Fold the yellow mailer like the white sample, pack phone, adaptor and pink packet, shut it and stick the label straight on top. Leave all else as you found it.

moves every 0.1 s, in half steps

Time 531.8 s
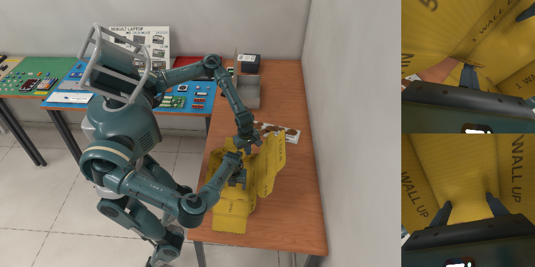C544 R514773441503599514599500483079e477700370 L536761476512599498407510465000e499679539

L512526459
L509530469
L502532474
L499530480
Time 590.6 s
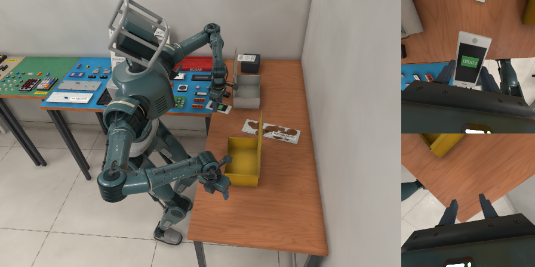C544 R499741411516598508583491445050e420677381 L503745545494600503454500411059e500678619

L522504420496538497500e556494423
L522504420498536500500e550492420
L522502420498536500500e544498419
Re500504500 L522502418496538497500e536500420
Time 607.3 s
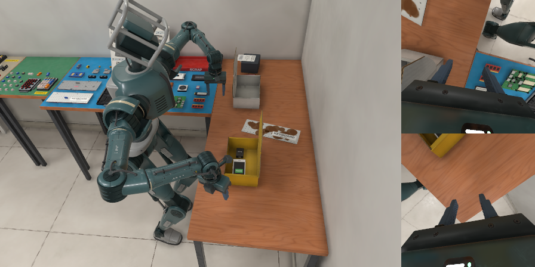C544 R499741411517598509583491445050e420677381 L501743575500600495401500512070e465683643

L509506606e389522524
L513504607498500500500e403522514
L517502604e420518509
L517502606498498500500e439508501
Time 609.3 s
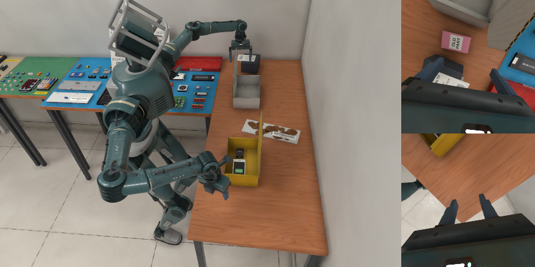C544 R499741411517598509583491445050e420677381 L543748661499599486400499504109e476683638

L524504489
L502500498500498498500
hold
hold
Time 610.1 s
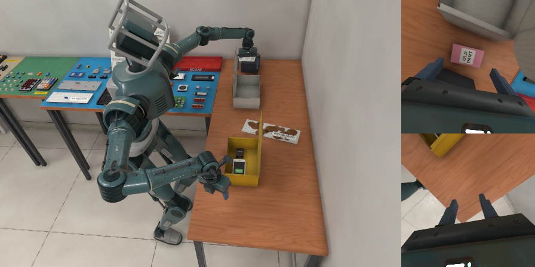C544 R499741411516598509583491445050e420677381 L551761654499598481400500504109e487688631

L502572484e521526483
L499554490
L501528494
L500508498500498500500
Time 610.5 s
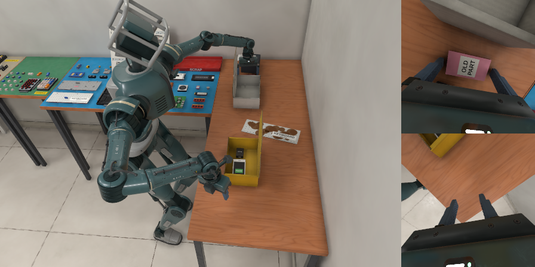C544 R499741411516598509583491445050e420677381 L552773651499598481400500504109e490693628

hold
hold
L500500500500500500497
hold
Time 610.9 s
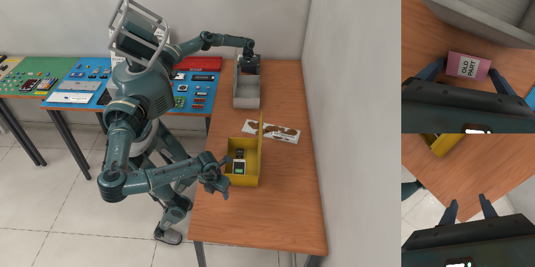C544 R499741411517598509583491445050e420677381 L552772651499598481400500504106e490693628

hold
L500500500500500500497
hold
L500500500500500500497
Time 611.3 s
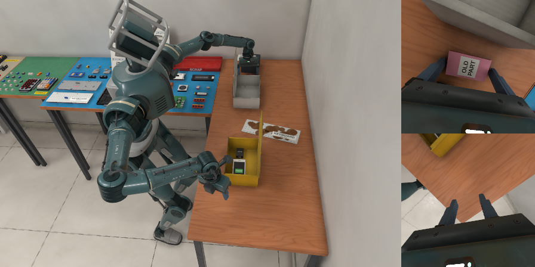C544 R499741411517598509583491445050e420677381 L552772651500598481400500504100e490693628

hold
L500500500500500500497
hold
L500500500500500500497
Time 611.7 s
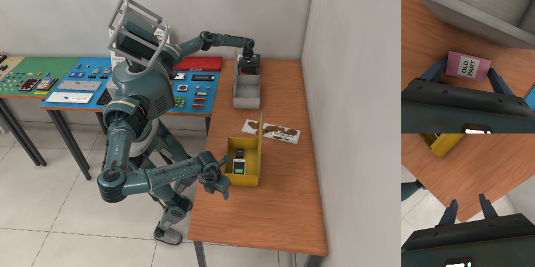C544 R499741411516598509583491445050e420677381 L552772651500598481400500504094e490693628

hold
L500500500500500500497
hold
L500500500500500500497
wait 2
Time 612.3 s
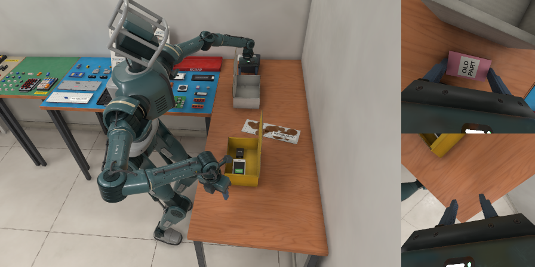C544 R499741411517598509583491445050e420677381 L552772651500598481400500504089e490693628

L500494502
L501468506
L500438512
L495424518
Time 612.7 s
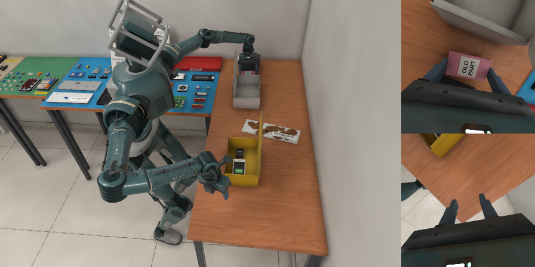C544 R499741411516598509583491445050e420677381 L552764653500598481400500504089e488690630

L491422519502500500500
L481430521504500501500
L466440525506500501500
L447458529
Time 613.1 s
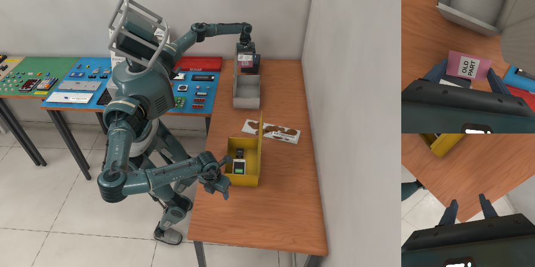C544 R499741411516598509583491445050e420677381 L546750658499599484400500503089e481684636

L435474529502502500500
L429484528
L433490527500502500500
L459494516
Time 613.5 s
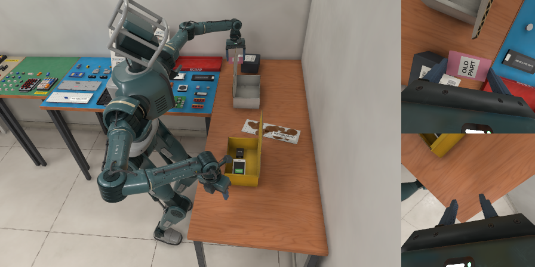C544 R499741411517598509583491445050e420677381 L532747664499599485400500504089e465684643

hold
L500500498
hold
hold
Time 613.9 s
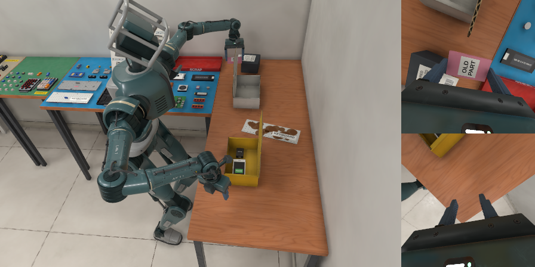C544 R499741411517598509583491445050e420677381 L531747664499599484400500505089e463684643

L457498492502498500500
L416496478504494499500e390524520
L407492458506490499500
L425494434506486501500
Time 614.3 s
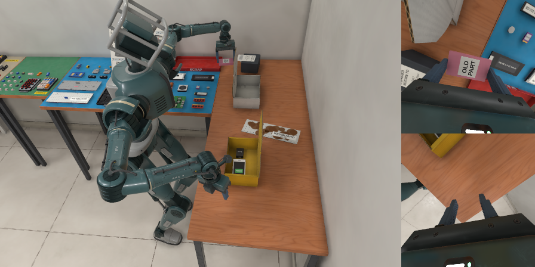C544 R498741411517598509583491445050e420677381 L516746657500599488400500499089e446688646

L450496414506484501500
L466498400506480501500e456512498
L475498393504478503500
L481498394504478503500
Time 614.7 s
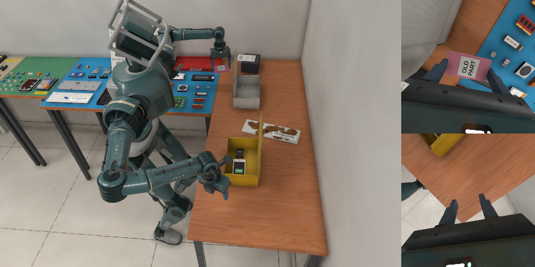C544 R499741411516598509583491445050e420677381 L509745636501600493401500485089e435690646

L483498394504478503500
L483496392504476503500e512496502
L481496392503476505500e526500502
L483498392503478505500e540498502
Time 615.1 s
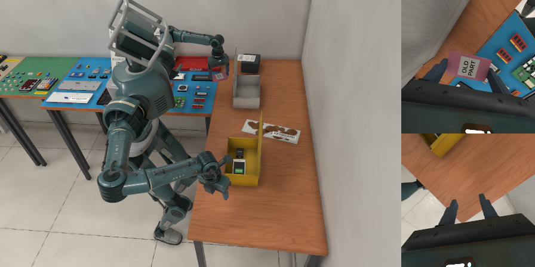C544 R499741411516598509583491445050e420677381 L506745613501600497405500468089e437689646

L483498394504478503500
L481496394504476503500
L481496394504476503500
L485496395504476503500
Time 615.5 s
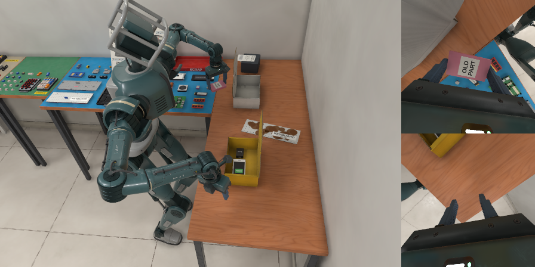C544 R499741411517598508583491445050e420677381 L503744591500600501412500452089e450686646

L489496395502476502500
L491496394502476502500
L495494394502476502500
L501494395502476502500e622472437
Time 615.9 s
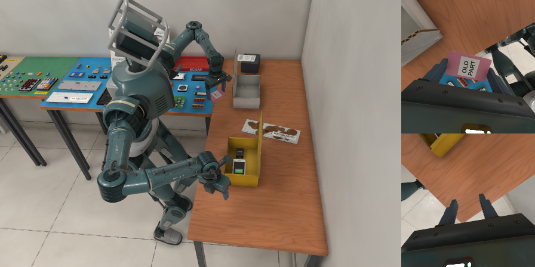C544 R499741411516598508583491445050e420677381 L502743568498600502422500438089e475682639

L507496394500476500500e619470420
L513496395498476498500e606476412
L517500393496476497500e592482410
L523502394495476495500
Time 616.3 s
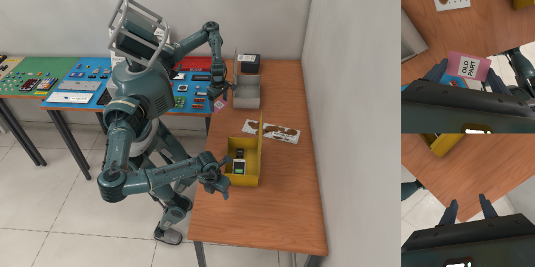C544 R499741411516598508583491445050e420677381 L505743545500600501434501425089e499676620

L526502393495478493500
L525502395495478493500
L525502395495478493500
L525502395495478491500
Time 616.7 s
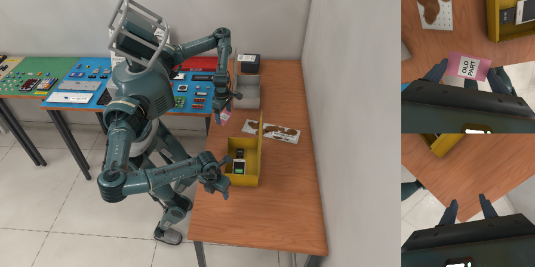C544 R499741411516598508583491445050e420677381 L511743522505600499447502415089e512676599

L525504397497476492500
L525502397497476493500e523496396
L527502395495478493500
L527502395495478491500
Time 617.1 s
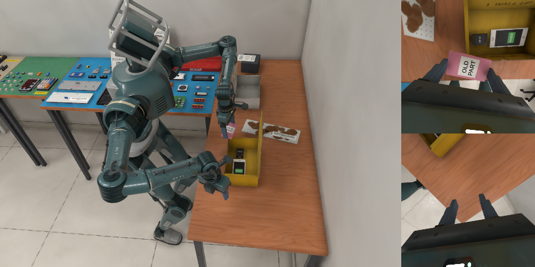C544 R499741411516598508583491445050e420677381 L516744499510599498463502407089e518676576

L525502395495478491500
L527502395495478493500
L527504395495478493500
L527508399495478491500e480506400
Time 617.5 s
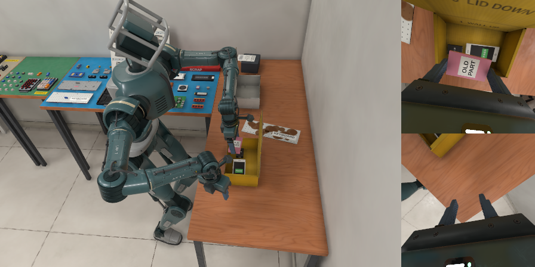C544 R499741411516598508583491445050e420677381 L521745476516599497479501402089e517678554

L519538424497484493500
L515570452497490495500
L509590477
L505588495
